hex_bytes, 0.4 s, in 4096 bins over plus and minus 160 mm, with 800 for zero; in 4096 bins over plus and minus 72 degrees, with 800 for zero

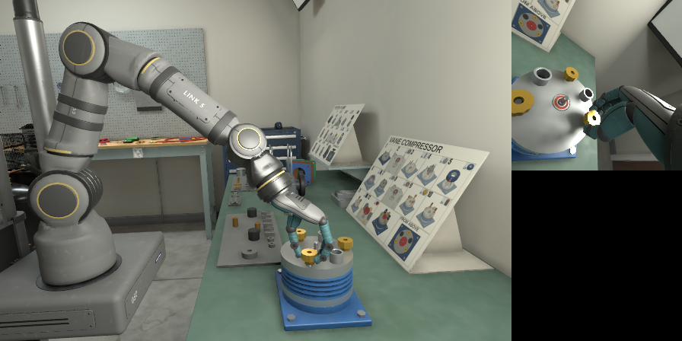R 82 247 479, 1 100 0, 89 -1 -46, 21, tips 12 23 104, 21 56 105, 5 56 105. Base. Camera 368, -1 20 98, 100 4 0

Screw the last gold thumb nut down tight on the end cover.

80080D80280D7F0D2BED180C7F37FB800800800800800800800800800
